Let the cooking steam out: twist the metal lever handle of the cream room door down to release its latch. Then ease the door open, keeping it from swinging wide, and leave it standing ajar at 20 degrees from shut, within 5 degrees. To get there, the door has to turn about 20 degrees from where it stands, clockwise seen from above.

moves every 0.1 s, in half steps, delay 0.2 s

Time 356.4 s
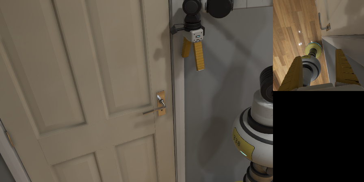C534 R548648515500600500469500595111e654576481

hold
R498502496504498502500
R495506490509494507500
R489508485515490513500
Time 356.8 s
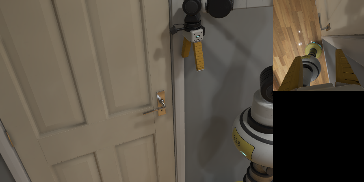C534 R548648515500600500469499595111e654576481

R486510479521488518500
R486512477524486520500
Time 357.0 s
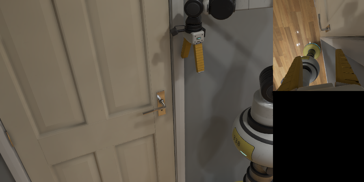C534 R547649513496600505466494594111e656577481

R484514477524486520500
R484516479524486522500
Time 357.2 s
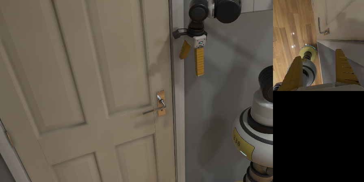C534 R546650511489599513462484591111e661578482

R482514480524484522500
R484512479524484520500
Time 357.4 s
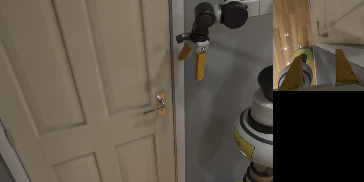C534 R544652508481596522459472587111e666580485

R484512479524486520500
R481514482524486520500
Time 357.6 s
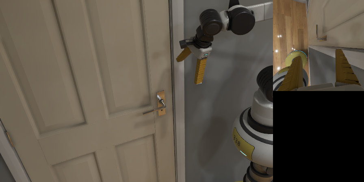C534 R542653506471591530457460581111e670582489

R481514484524486520500
R479512482524484520500
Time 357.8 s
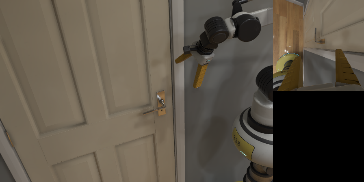C534 R540655504463585537456449574111e673583494

R481512484522484520500
R481514486524484520500
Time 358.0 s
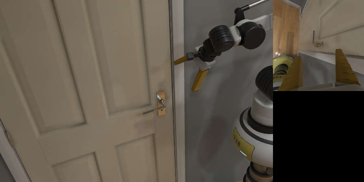C534 R538656502455578542457439566111e673584498

R479512486524486520500
R477512486524486520500
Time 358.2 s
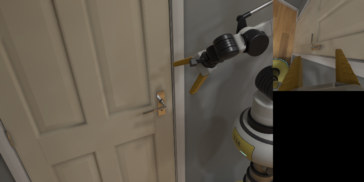C534 R536658500446570546458430558111e673584502

R479512488524484520500
R479512490524484520500
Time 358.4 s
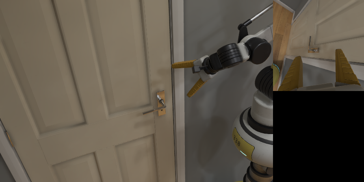C534 R533659499439561550461422548111e670583505

R479512490524486520500
R479512490523486518500
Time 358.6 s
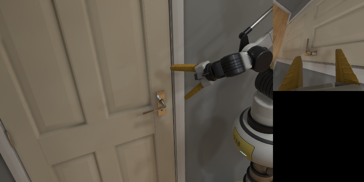C534 R531660498431551551465415538111e666582505

R481510492521486518500
R484508495519488516500
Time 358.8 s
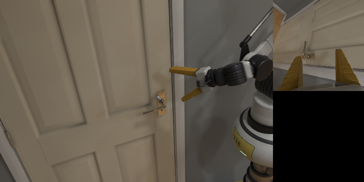C534 R529662497425541552470409528111e660579504

R488506495513492509500
R494504498508496505500
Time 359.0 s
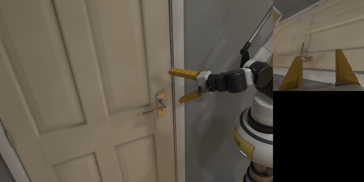C534 R527663496419531550475405519111e652576500

hold
R498500500
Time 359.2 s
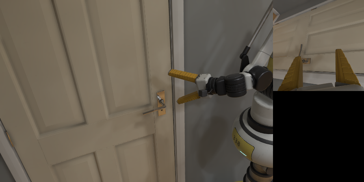C534 R526663495417526550477404514111e645574497

hold
hold
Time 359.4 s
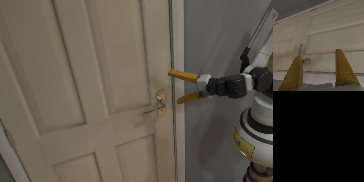C534 R526663495417526549478403513111e642573496

R502504500e500504500
R500514500e498514500
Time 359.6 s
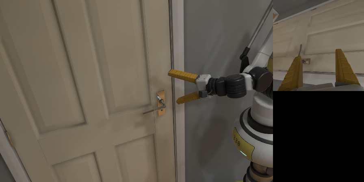C534 R525663495417526550478403513111e643573496

R500528500e498528500
R500540500e496538498
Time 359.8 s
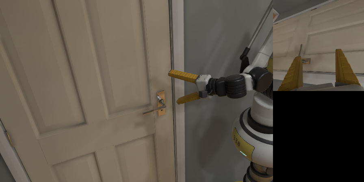C534 R526664496417526550478403513111e643574496

R500548500e485540493
R500550500e481538490
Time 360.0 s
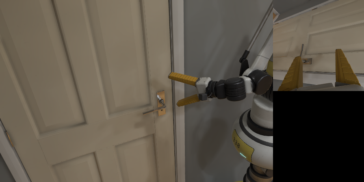C534 R525668496417526550478403513111e642576496

R498546500e487538493
R500540500e498540500
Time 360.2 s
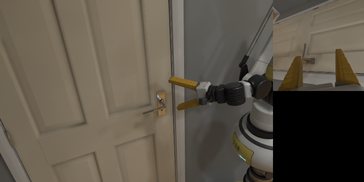C534 R526673496417526550478403513111e641581495

R502538500e504540502
R500540498e500540500
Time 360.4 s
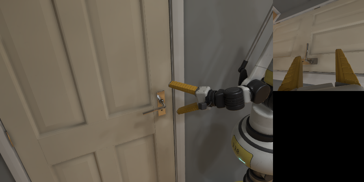C534 R525678496417526550478403513111e639585494

R498540500e500542500
R500540500e502542500
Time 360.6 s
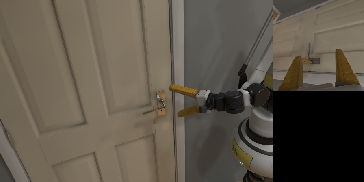C534 R526683496417526550478403513111e639589494

R502542500e500542500
R500540500e500542500
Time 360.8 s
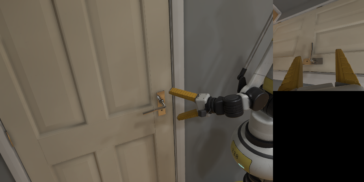C534 R525687495417526550478403513111e639594494

R498540500e500540500
R500536500e508542505
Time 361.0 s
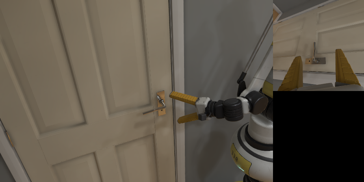C534 R525692495417526550478403513111e639599494

R500524500e527542514
R502512500e521526512
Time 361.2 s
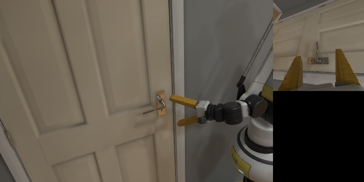C534 R525696495417526550478403513111e639603494

Re502504502
hold
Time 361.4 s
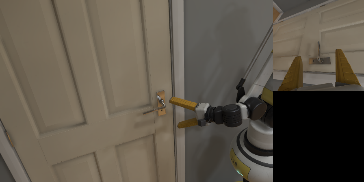C534 R526698496417526550478403513111e642608496

hold
hold
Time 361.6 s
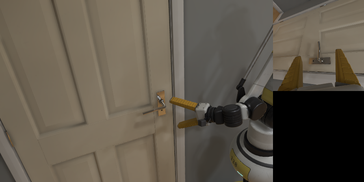C534 R525698495417526550478403513111e643609496

R474506518500500500460
R447514536500502500460
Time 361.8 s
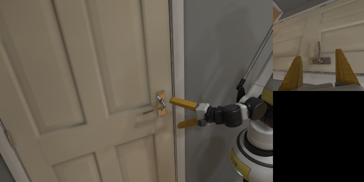C534 R525698495417526550478403513111e642608496

R426520546500502500460
R420522548500502500460
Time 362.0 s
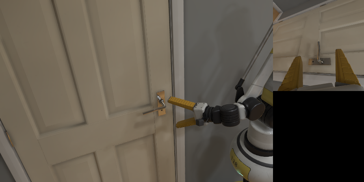C534 R522699498417526550478403513111e640608494

R424522548500502500460
R432520543500502500470
